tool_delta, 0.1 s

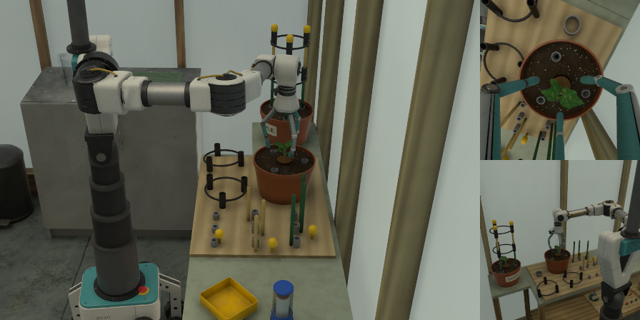R 156 1078 1838, 0 100 0, 98 0 -17, 92, tips 0 -53 199, 46 26 200, -45 26 200. Base. Camera 2074, 0 52 85, 100 0 0

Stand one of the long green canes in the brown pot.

R500499471500500500501t500500500i500500500m500500500
